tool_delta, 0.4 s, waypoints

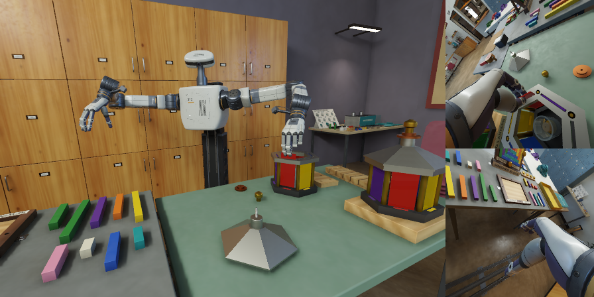R -575 86 971, 0 100 0, -35 0 -94, 96, tips 15 -12 123, 21 106 124, 4 106 125, -13 107 122, -28 104 102. L 250 198 800, -2 100 -6, 53 6 84, 0, tips 15 -39 124, 24 -52 125, 5 -53 125, -10 -42 56, -22 -41 51. Base. Camera 368, -1 21 98, 100 4 0

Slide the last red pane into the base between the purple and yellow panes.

R500500500 L500501508500500500501t500496499i499503499m500502499r500500500l501501501 B500500500
